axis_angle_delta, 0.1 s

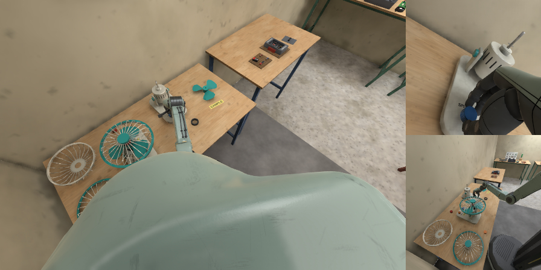R 721 -73 71, 0 0 -100, 100 8 0, 20, tips 19 36 148, 32 76 150, 8 73 149, -13 52 67. Base. Camera 89 -26 915, 42 -19 -89, -40 -92 0

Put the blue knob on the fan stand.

position: 0.0 -0.2 -0.4; gripper: 0.5; thumb: 0.3 2.0 -0.6; index: -0.2 -1.2 -0.3; middle: 0.0 -0.7 -0.3; ring: 0.0 0.0 0.0
base: 0.0 0.0 0.0
